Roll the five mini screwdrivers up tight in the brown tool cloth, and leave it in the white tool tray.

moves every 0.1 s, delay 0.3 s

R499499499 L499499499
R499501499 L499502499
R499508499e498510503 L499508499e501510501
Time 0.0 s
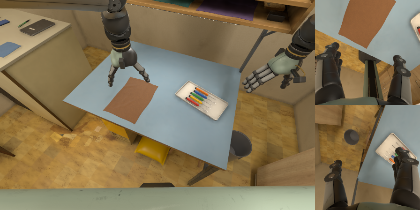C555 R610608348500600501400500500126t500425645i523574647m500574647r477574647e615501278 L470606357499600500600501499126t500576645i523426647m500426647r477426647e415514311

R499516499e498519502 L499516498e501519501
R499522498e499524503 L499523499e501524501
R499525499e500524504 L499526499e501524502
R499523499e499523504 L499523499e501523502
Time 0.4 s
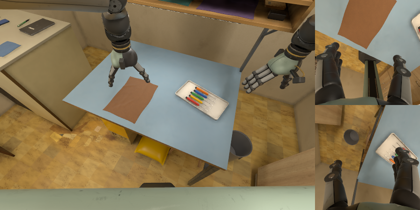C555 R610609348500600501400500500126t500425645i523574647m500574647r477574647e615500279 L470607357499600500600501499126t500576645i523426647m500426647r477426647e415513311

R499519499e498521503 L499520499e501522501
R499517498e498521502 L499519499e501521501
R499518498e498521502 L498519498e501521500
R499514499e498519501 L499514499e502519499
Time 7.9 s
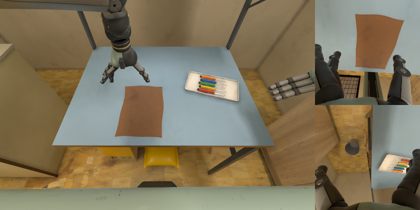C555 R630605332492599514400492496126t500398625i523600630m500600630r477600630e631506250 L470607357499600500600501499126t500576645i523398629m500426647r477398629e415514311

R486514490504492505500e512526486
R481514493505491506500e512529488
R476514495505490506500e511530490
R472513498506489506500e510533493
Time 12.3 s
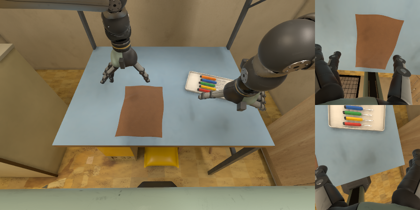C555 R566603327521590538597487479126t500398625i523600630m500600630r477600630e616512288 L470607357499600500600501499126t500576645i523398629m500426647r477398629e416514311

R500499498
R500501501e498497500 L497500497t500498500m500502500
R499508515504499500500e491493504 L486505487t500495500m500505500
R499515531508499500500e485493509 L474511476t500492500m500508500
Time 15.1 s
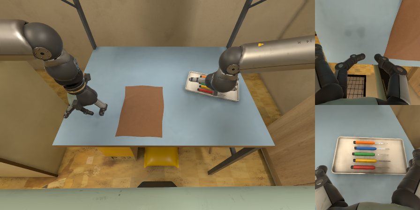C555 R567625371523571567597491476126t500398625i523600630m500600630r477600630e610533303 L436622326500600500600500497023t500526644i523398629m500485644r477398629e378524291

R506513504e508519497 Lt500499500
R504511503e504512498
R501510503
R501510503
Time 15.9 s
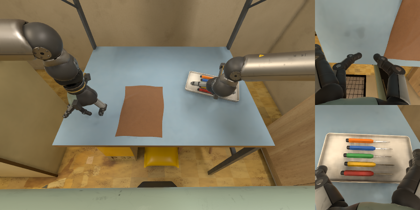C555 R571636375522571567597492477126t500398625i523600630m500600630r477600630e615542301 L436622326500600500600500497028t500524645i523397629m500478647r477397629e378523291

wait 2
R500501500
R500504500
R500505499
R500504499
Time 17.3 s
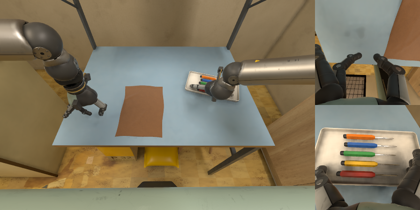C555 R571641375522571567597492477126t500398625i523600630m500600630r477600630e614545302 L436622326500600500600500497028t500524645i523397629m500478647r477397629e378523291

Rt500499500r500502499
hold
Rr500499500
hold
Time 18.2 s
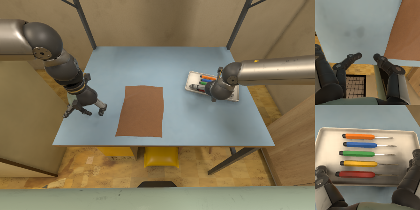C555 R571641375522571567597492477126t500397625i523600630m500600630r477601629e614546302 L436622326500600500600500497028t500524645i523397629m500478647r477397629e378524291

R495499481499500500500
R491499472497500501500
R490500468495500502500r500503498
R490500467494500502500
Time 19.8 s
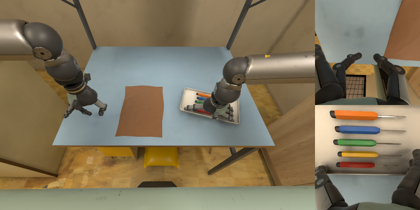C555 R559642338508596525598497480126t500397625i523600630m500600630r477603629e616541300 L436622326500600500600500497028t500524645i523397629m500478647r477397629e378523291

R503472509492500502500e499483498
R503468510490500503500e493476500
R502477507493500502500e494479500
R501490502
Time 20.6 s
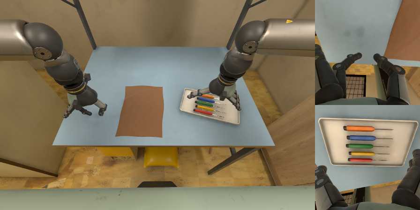C555 R561626342503600509598499480126t500397625i523600630m500600630r477603629e616530297 L436622326500600500600500497028t500524645i523397629m500478647r477397629e378524291

hold
R501499499
hold
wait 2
Rt500501500m500501499
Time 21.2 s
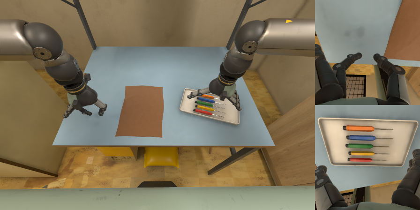C555 R561626342503600509598499480126t500397625i523600630m500600630r477603629e616530297 L436622326500600500600500497028t500524645i523397629m500478647r477397629e378524291

Rt500506506i500502499m500496504
Rt500515512i500501500m500486510
Rt500523517i500502500m500477515
Rt500523516m500477514
hold
Rm500492504
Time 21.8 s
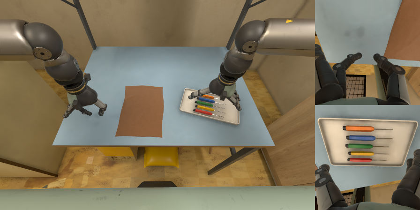C555 R561626342503600509598499480126t500404631i523602629m500594635r477603629e616530297 L436622326500600500600500497028t500524645i523397629m500478647r477397629e378524291

hold
hold
R500498500500505500500t500504500m500497500
R499498500500510500500t500507500m500493500e495495503
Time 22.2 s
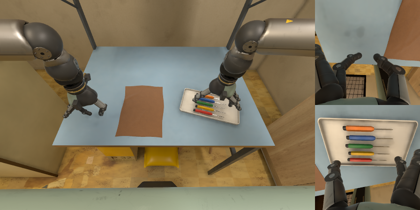C555 R561626342503600509598499480126t500422644i523603629m500575646r477603629e616530297 L436622326500600500600500497028t500524645i523397629m500478647r477397629e378524291

R498497501499512500500t500510500m500491500e492490504
R498497501499512501500t500511500m500490500
R498497501500512501500t500510500m500490500
R499497501500513500500t500508500m500489500
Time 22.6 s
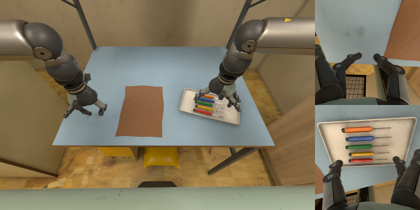C555 R561626342503600508596499471123t500428645i523603629m500569647r477603629e615529298 L436622326500600500600500497028t500524645i523397629m500478647r477397629e378524291

R499497502499513500500t500507500m500489500
R499497501499512500500t500506500m500489500
R499497501500512501500t500506500m500489500
R498497501500512501500t500507499m500489495e495497503
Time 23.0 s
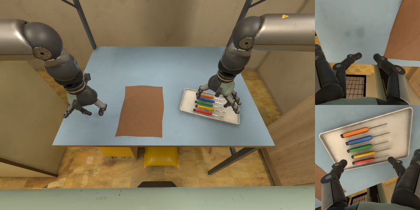C555 R560625343504600507589500455102t500439645i523603629m500559647r477603629e614528299 L436622326500600500600500497028t500524645i523397629m500478647r477397629e378523291

R499497501499512500500t500508499m500489491e492492504
R498497502499512500500t500508499m500489487e492489503
R498498501499512500500t500508498m500490488
R499497501500512500500t500509495m500490492
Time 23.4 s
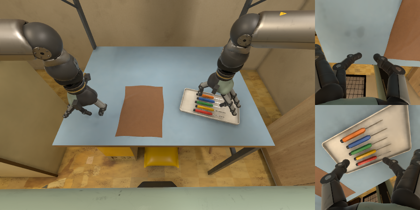C555 R559624344504600505578500437079t500446645i523603629m500543645r477603629e612528300 L436622326500600500600500497028t500524645i523397629m500478647r477397629e378524291

R499497501500512501500t500509492m500490496
R499497501499512501500t500510489m500490499
R499497501499512500500t500510488m500490500
R499497501499513500500t500510491m500495500
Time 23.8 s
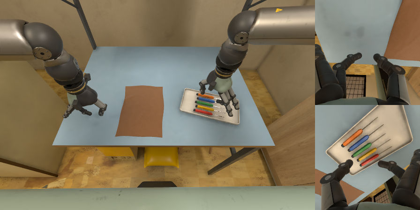C555 R559623345504600503565499424056t500456642i523603629m500530632r477603629e610525301 L436622326500600500600500497028t500524645i523397629m500478647r477397629e378524291

R499497501500513501500t500508495m500494500
R499497501500512501500t500507498m500495499
R499497501499512500500t500506500
R498497501499512500500t500507501e494496503
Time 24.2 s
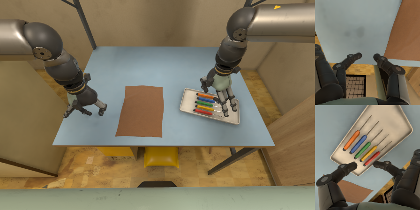C555 R558622346504600501549499413034t500468629i523603629m500520631r477603629e609525302 L436622326500600500600500497028t500524645i523397629m500478647r477397629e378524291

R498498501499512500500m500499500e494493502
R499497501500512500500t500505500e494492501
R499497501500512501500t500505500
R499497501499512501500t500505499
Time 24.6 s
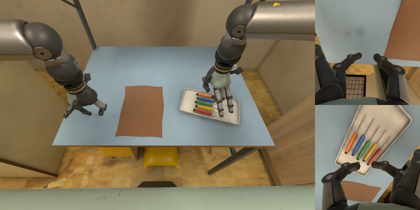C555 R557621347503600499533498406023t500475629i523603629m500516630r477603629e608525302 L436622326500600500600500497028t500524645i523397629m500478647r477397629e378523291

R499497501499512500500t500500499m500499500
R499498501499512500500t500502498i500498502m500495498r500499501
R499498501500512501500t500501500i500499500m500499500r500500501
R499497501500512501500t500501500m500499500
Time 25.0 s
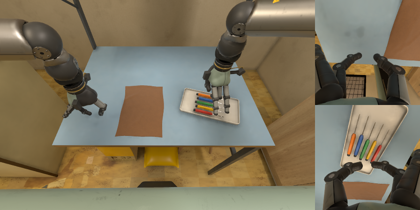C555 R557620348502600498515497401018t500480629i523603629m500516631r477603629e607523302 L436622326500600500600500497028t500524645i523397629m500478647r477397629e378523291

R499497501499513500500t500502501i500501499m500502501
R499497501499513500500e495498503
R499497501500512500500
R499497501500512500500e496495501
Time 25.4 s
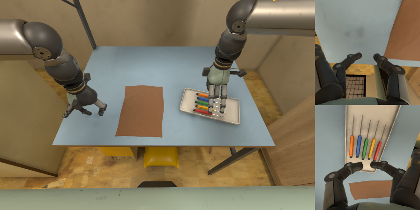C555 R556619349500600496496496400015t500481628i523601630m500514630r477603629e607524303 L436622326500600500600500497028t500524645i523397629m500478647r477397629e378523291

R499497501499512501500e495494501
R498497501499511501500
R499498500500507500500
hold
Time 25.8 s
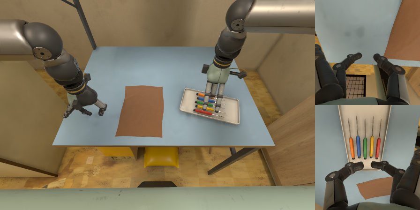C555 R556619350499600495477495403015t500483629i523603629m500515630r477603629e606523303 L436622326500600500600500497028t500524645i523397629m500478647r477397629e378524291

hold
hold
R515495494t500501500
R529492491
R530500491500499501500e519500485
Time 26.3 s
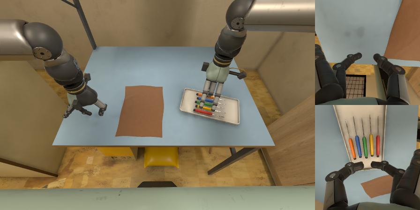C555 R555618350499600495469495405015t500483629i523603629m500515630r477603629e606522303 L436622326500600500600500497028t500524645i523397629m500478647r477397629e378524291

R522511493
R513519495
R507524497
R505526498
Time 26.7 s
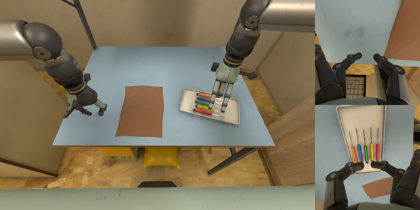C555 R564617348498600495470495405014t500483629i523603629m500515630r477603629e612522298 L436622326500600500600500497028t500524645i523397629m500478647r477397629e378524291

R505526497
R505525497
R505523498
R503514498
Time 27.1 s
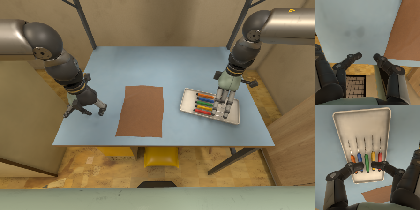C555 R569627346498600495470495405014t500483629i523603629m500515630r477603629e615527297 L436622326500600500600500497028t500524645i523397629m500478647r477397629e378524291

hold
R500499499
hold
R500500499
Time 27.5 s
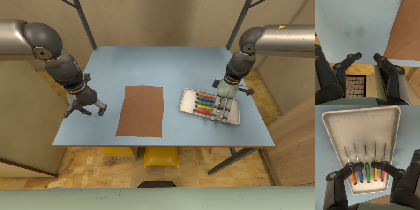C555 R570636346498600495470495405014t500483629i523603629m500515630r477602629e615532299 L436622326500600500600500497028t500524645i523397629m500478647r477397629e378524291

R501502499
R501504500
R501505500
R500505499500499500500
R500504499
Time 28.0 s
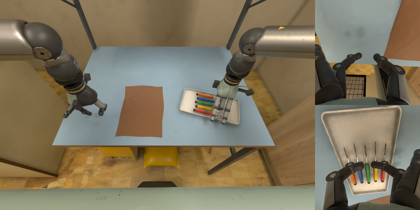C555 R571637346498600495470495405014t500483629i523603629m500515630r477602629e616532299 L436622326500600500600500497028t500524645i523397629m500478647r477397629e378524291

R500504499
R500505499
R500505499
R500505499
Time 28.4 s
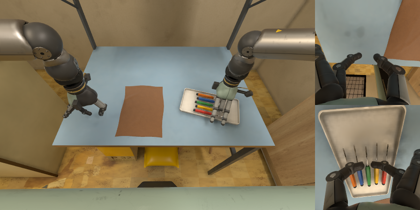C555 R571639346498600495471495405014t500483629i523603629m500515630r477602629e615533299 L436622326500600500600500497028t500524645i523397629m500478647r477397629e378524291

R500504499
R499504499e498507503
R500499499e498501502
Rt500499501
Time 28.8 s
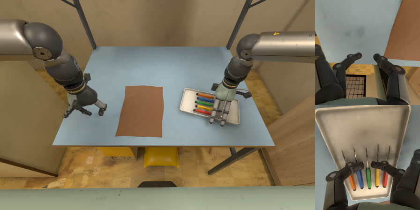C555 R571642346498600495471495405014t500483629i523603629m500515630r477602629e615535300 L436622326500600500600500497028t500524645i523397629m500478647r477397629e378524291

hold
hold
hold
hold
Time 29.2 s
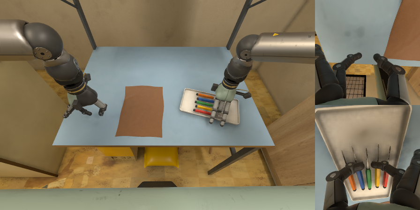C555 R571642346498600495471495405013t500484628i523603629m500515630r477602629e615535300 L436622326500600500600500497028t500524645i523397629m500478647r477397629e378524291

Rt500502500m500498500
Rt500505500m500495500
hold
Rt500504500m500495500
Rt500504500m500495500
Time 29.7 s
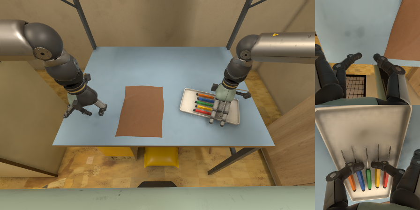C555 R571642346498600495471495405012t500484629i523603629m500514631r477602629e615535300 L436623326500600500600500497028t500524645i523397629m500478647r477397629e378524291

Rm500495500
Rt500503500m500495500
R499500499t500504500
Rt500504500
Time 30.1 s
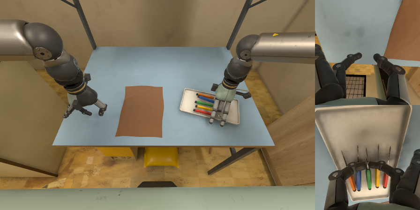C555 R571642346498600495471495405002t500489629i523603629m500508631r477602629e615535300 L436623326500600500600500497028t500524645i523397629m500478647r477397629e378524291

R500500499t500501499i500499501m500497498r500499501
Rt500502497i500494505m500494496r500496503
Rr500494505
Rt500503498i500494505m500494497r500494505
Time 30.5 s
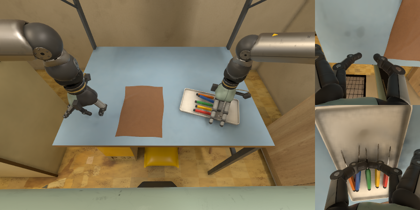C555 R571642346498600495471495405000t500492630i523603629m500506631r477602629e615535300 L436623326500600500600500497028t500524645i523397629m500478647r477397629e378524291

R500498499i500494505r500494505
R500495499i500494505r500494505
R499491499i500493505r500493505
R497488498i500495503r500496503
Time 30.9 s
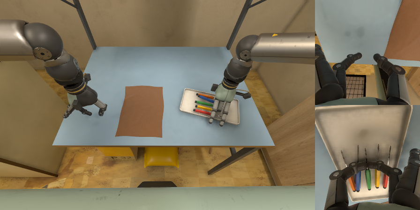C555 R571642346498600495471495405000t500491629i523597634m500505631r477597634e615535300 L436623326500600500600500497028t500524645i523397629m500478647r477397629e378524291

R494485498i500498501r500499501
R489483498i500497501r500499501
R481482497i500496503r500500499
R472484495
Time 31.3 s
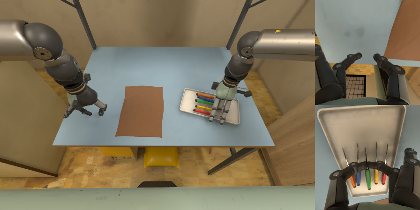C555 R570639346498600495471495405000t500491629i523589639m500505631r477591639e615534299 L436623326500600500600500497028t500524645i523397629m500478647r477397629e378524291

R462487494i500495503r500501499
R454492494499497499500i500500499r500495503e471494520
R449498493498494500500e464496523
R448501493498493500500i500500499e463499522
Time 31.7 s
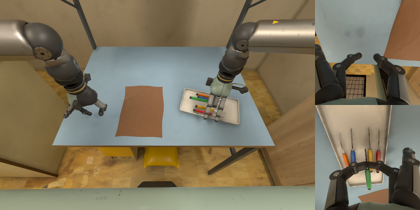C555 R560632345498600495471495405000t500491629i523587641m500505631r477590639e612531301 L436622326500600500600500497028t500524645i523397629m500478647r477397629e378524291

R448501492499494500500i500497502r500497502e460501521
R448500492499494501500e458502519
R448500493499493501500
R448501493498493501500
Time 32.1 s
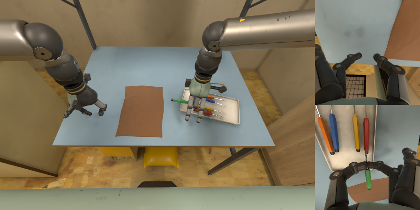C555 R538631342499600493479493403000t500491629i523585641m500505631r477585642e598529310 L436623326500600500600500497028t500524645i523397629m500478647r477397629e378524291

R449502493498494501500
R451504493499494501500
R455505493500495500500
R463510494
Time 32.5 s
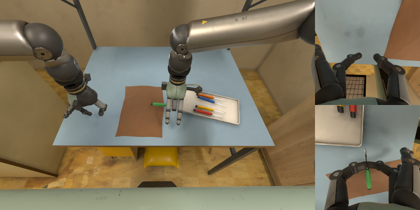C555 R515632340500600490488490401000t500491629i523583643m500505631r477584642e580530318 L436623326500600500600500497028t500524645i523397629m500478647r477397629e378524291

R472514495e471510503
R481515497500500501500e479511502
R487515498e486512502
R494513498e490509501
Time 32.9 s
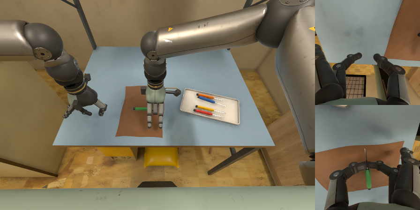C555 R497636337501599489494489401000t500491629i523582643m500505631r477584643e562533321 L437623326500600500600500497028t500524645i523397629m500478647r477397629e378524291

R497509498
R499504499
hold
hold
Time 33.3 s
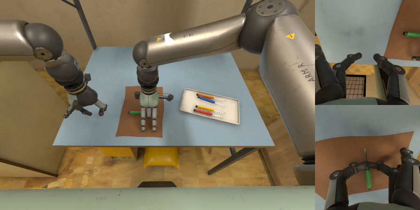C555 R492641337500599489494489401000t500491629i523582643m500505631r477584643e555538322 L437623326500600500600500497028t500524645i523397629m500478647r477397629e378524291

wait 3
R502499499
hold
hold
Rm500495498r500500499
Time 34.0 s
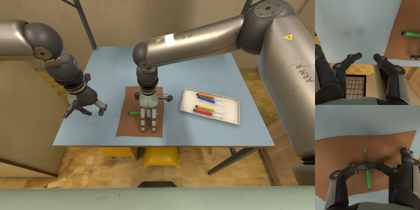C555 R491642337500599489494489401000t500491629i523582643m500505631r477584643e555538322 L437623326500600500600500497028t500524645i523397629m500478647r477397629e378524291

Rt500502499m500498499
Rt500499500m500501500r500501500
Rr500501500
hold
Rt500497500i500506497m500504500r500504497
